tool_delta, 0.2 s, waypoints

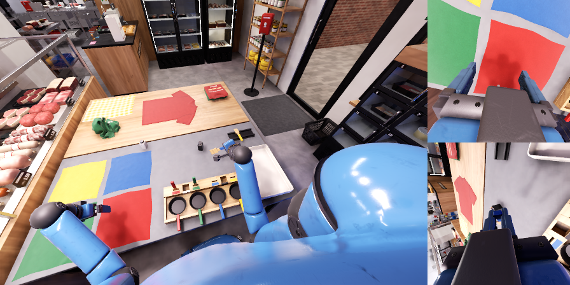R 69 610 478, -19 68 71, 49 69 -53, 15. L -536 702 166, -10 97 24, 93 0 37, 94. Base. Camera 820, 0 77 64, 100 0 0

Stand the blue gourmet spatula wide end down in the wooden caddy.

R487503489500501483485 L500500500 B500500500
